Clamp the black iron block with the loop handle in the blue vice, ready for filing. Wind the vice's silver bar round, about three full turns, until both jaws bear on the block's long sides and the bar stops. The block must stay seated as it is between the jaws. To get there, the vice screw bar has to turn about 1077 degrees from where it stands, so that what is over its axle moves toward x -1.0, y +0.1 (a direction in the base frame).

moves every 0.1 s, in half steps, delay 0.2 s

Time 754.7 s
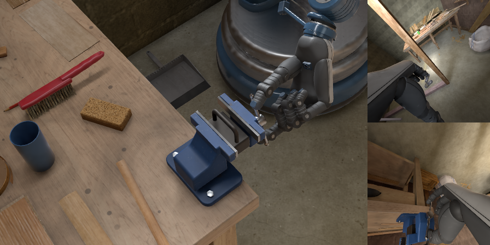C554 R510722405422505438534588465046t495524671i532621679m509562605r486557593l470555585e494681544 L624681503500600500436500577136t521516675i530352677m506351678r482350673l460353646e615683617

R494496497469502477500
R494496497469502477500
R494496497469502477500
R494496497469502477500
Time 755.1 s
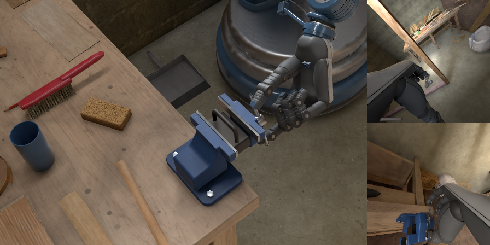C554 R510722405422505438534587464046t495524671i532621679m509562605r486557593l470555585e494681544 L624681503500600500436500577136t521516675i530352677m506351678r482350673l460353646e615683617

R494496497469500477500
R494496497469500477500
R494496497469502477500
R494496497469502475500
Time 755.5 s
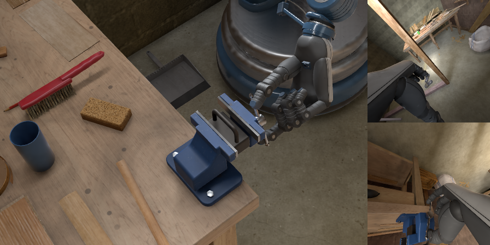C554 R510722405422505438535586463046t495525671i532621679m509562605r486557593l470555585e494681545 L624681503500600500436500577136t521516675i530352677m506351678r482350673l460353646e615683617

hold
R494496497469500477500
R494496497469500477500i466532488
R494496497469502475500
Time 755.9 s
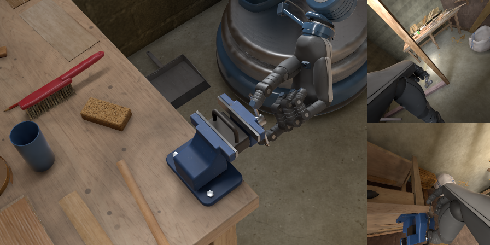C554 R510722405422505438536585462046t495525671i532621679m509562605r486557593l470555585e494681545 L624681503500600500436500577136t521516675i530352677m506351678r482350673l460353646e615683617

R494496497469502475500
hold
R494496497469500477500
hold
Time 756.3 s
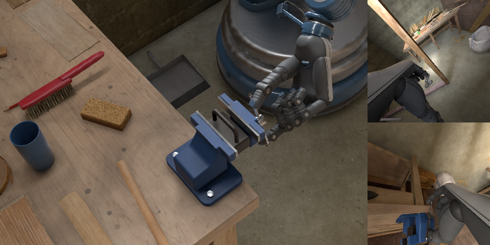C554 R510722405422505438537584461046t495525671i532621679m509562605r486557593l470555585e494681546 L624681503500600500436500577136t521516675i530352677m506351678r482350673l460353646e615683617

R494496497469502475500
hold
hold
R494496497469500477500
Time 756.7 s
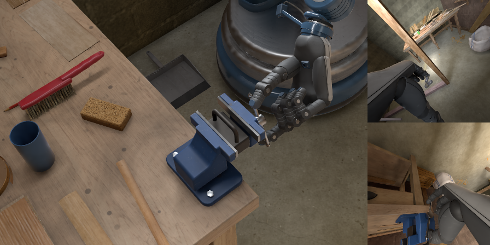C554 R510722405422505438538583460046t494525671i532621679m509562605r486557593l470555585e494681546 L624681503500600500436500577136t521516675i530352677m506351678r482350673l460353646e615683617

hold
R494496497469500477500
R494496497469502475500
R494496497469502475500
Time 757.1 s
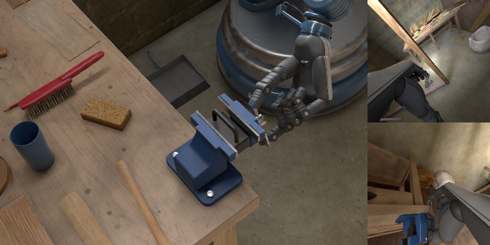C554 R510722405422505437538583459046t495524671i532621679m509562605r486557593l470555585e493681547 L624681503500600500436500577136t521516675i530352677m506351678r482350673l460353646e615683617

R494496497469502475500
hold
R494496497467500475500
hold
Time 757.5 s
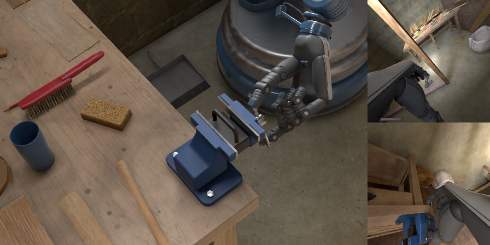C554 R510722405422505438539582458046t494525671i532621679m509562605r486557593l470555585e493681547 L624681503500600500436500577136t521516675i530352677m506351678r482350673l460353646e615683617

hold
R494496497469502475500t523475501
R494496497467502475500t525474501
hold
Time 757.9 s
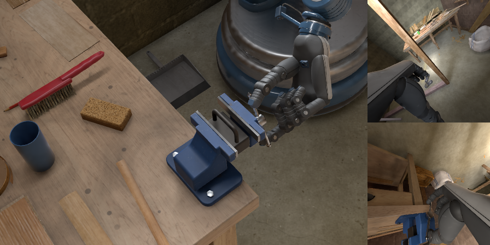C554 R510722406422505437540581457046t494525671i532621679m509562605r486557593l470555585e493681548 L624681503500600500436500577136t521516675i530352677m506351678r482350673l460353646e615683617

R492496497467500477500t529475502
hold
R492496499467500477500
Rt526474502
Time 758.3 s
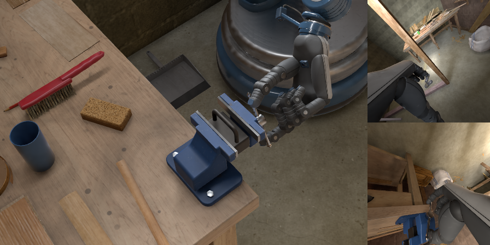C554 R510722406422505438541579455045t494525671i532621679m509562605r486557593l470555585e493681548 L624681503500600500436500577136t521516675i530352677m506351678r482350673l460353646e615683617

R492496497467498477500t528474502
Rt530474502
R492496497467498477500
Rt531473502
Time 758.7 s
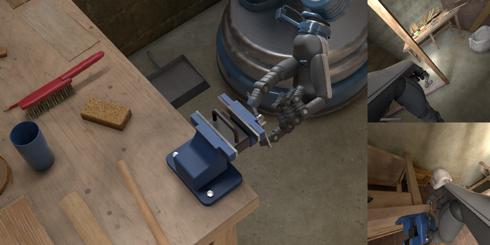C554 R510722406422505438542578453045t493525671i532621679m509562605r486557593l470555585e493681549 L624681503500600501436500577136t521516675i530352677m506351678r482350673l460353646e615683617

R492496497469500477500t528474502
Rt526474502
Rt525474502
R492496497469498477500t529474502
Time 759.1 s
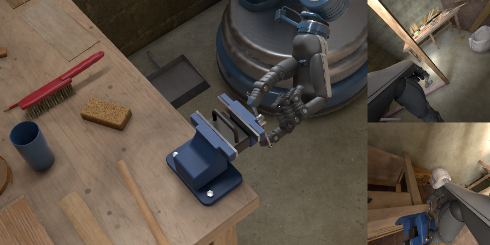C554 R510722406422505438543576452045t493525671i532621679m509562605r486557593l470555585e493681550 L624681503500600500436500577136t521516675i530352677m506351678r482350673l460353646e615683617

Rt532474502
R494494497469500477500t530474502
Rt532474502e489498527
R494494497469498477500t529474502
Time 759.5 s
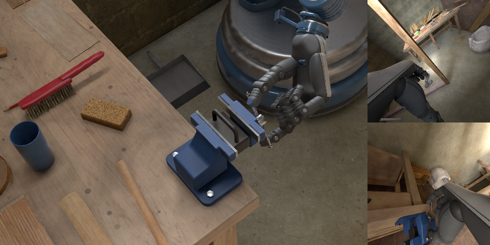C554 R510722406422505438544576451045t493525671i532621679m509562605r486557593l470555585e493681550 L624681503500600500436500577136t521516675i530352677m506351678r482350673l460353646e615683617

Rt532474502
R492494497t529474502
R492494497469500477500t532474502
Rt529474502
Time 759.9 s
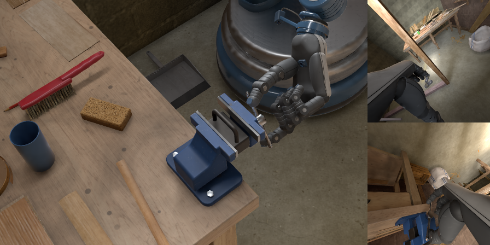C554 R510722406422505438544575450045t493525671i532621679m509562605r486557593l470555585e491681550 L624681503500600500436500577136t521516675i530352677m506351678r482350673l460353646e615683617

R492494497470498479500t526474502
R492496497470498479500t525474502
R492494497470498479500t527474502
R494494497470498479500t526474502e491498527
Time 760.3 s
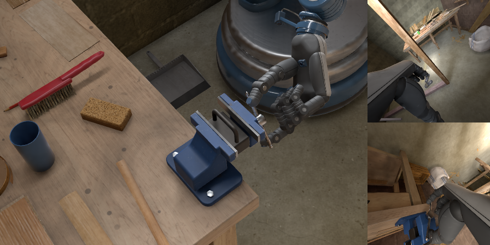C554 R510723406422505438545573449045t492525671i532621679m509562605r486557593l470555585e492681550 L624681503500600500436500577136t521516675i530352677m506351678r482350673l460353646e615683617

R494494497470498479500e482496522
hold
R492494497470498479500
Ri467532488
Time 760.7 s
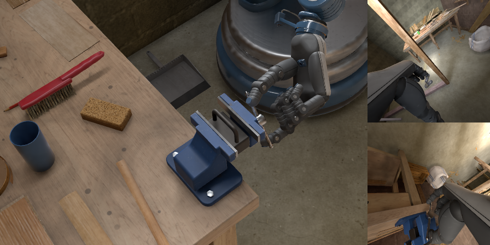C554 R510723406422505438546572448045t492525671i532621679m509562605r486557593l470555585e490680550 L624681503500600500436500577136t521516675i530352677m506351678r482350673l460353646e615683617

hold
R492494497470498481500t526474502
R492494497470498479500t527474502
Rt526475502
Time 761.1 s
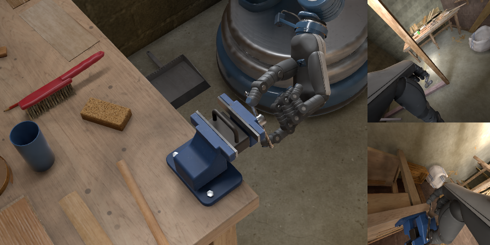C554 R510723406422505438546571447045t492525671i532621679m509562605r486557593l470555585e489680550 L624681503500600500436500577136t521516675i530352677m506351678r482350673l460353646e615683617

Rt527475502
R492494497470496481500t526475502
Rt527475502
Rt526475502
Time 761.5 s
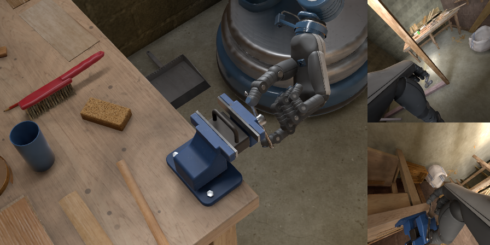C554 R510723406422505438547570446045t492525671i532621679m509562605r486557593l470555585e489680550 L624681503500600500436500577136t521516675i530352677m506351678r482350673l460353646e615683617

R492494497472498481500t527474502
R492494497470498479500t526475502
Rt527474502
Rt526475502
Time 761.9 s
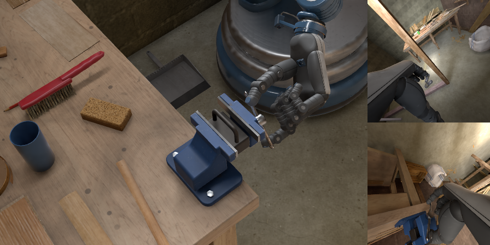C554 R510723406422505438548568445045t492525671i532621679m509562605r486557593l470555585e489680551 L624681503500600500436500577136t521516675i530352677m506351678r482350673l460353646e615683617

Rt527474502
R492494497470496481500t526475502
Rt527474502
Rt526475502i467533488
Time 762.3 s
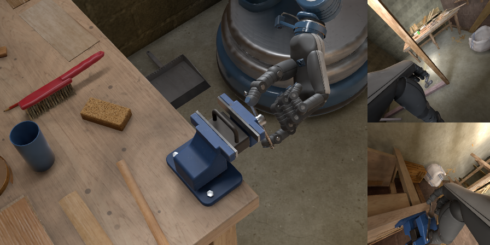C554 R510723406422505438549567444045t492524671i532621679m509562605r486557593l470555585e490680551 L624681503500600500436500577136t521516675i530352677m506351678r482350673l460353646e615683617

R492492497472496483500t527474502
Rt526475502
R492492497470496481500t527474502
Rt526475502
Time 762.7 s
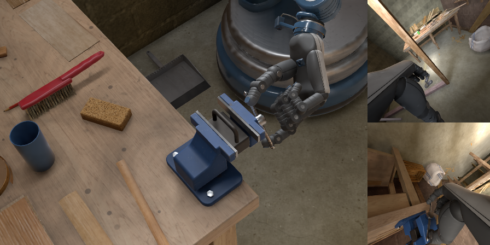C554 R510723406422505438549566443045t492525671i532621679m509562605r486557593l470555585e490680551 L624681503500600500436500577136t521516675i530352677m506351678r482350673l460353646e615683617

Rt527474502
R492492497472496483500t526475502
Rt527474502
R492492497472496483500t526475502
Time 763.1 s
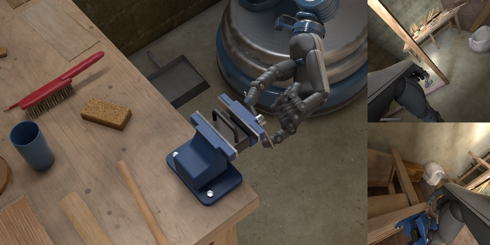C554 R510723406422505438550564442045t492525671i532621679m509562605r486557593l470555585e490680552 L624681503500600500436500577136t521516675i530352677m506351678r482350673l460353646e615683617

R492492497472496483500t527474502
R492492497472496483500t526475502
R492492497472496483500t527474502i467533488
R492492499470496483500t526475502
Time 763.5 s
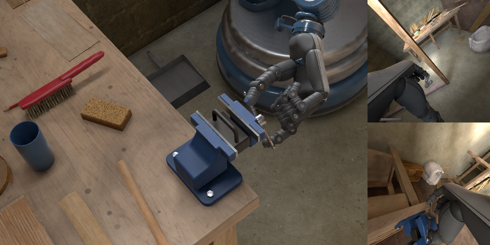C554 R510723406422505438551563441045t492525671i532621679m509562605r486557593l470555585e490680552 L624681503500600500436500577136t521516675i530352677m506351678r482350673l460353646e615683617

Rt527474502
R492492497472496485500t526474502
R492492497472496485500t527474502
Rt526475502
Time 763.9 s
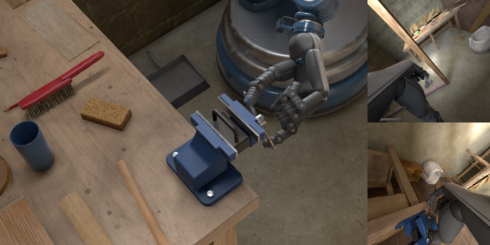C554 R510723406421506439551561440045t491525671i532620679m509562605r486557593l470555585e490681553 L624681503500600500436500577136t521516675i530352677m506351678r482350673l460353646e615683617

Rt527474502
Rt526475502
Rt527475502i467534488
Rt526475502
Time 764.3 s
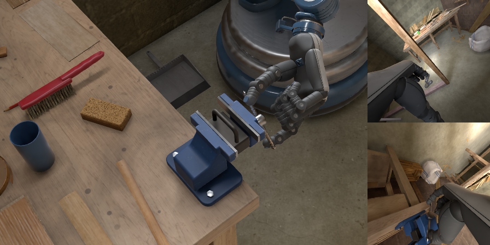C554 R510723406421506439552560439045t491524671i531620679m509562605r486557593l470555585e490681553 L624681503500600500436500577136t521516675i530352677m506351678r482350673l460353646e615683617

Rt527474502
R492492497472496485500t526475501
Rt527474501i468533487
R492492497472496485500t526475501
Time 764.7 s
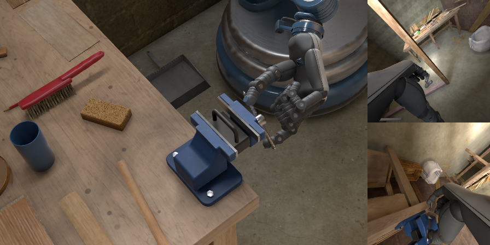C554 R510723406421505438552560439046t492524671i530621679m509562605r486557593l470555585e490681553 L624681503500600500436500577136t521516675i530352677m506351678r482350673l460353646e615683617

Rt527475502
R490490499472494487500t526476502
R490490499472494487500t527476503
Rt526476502i468533488
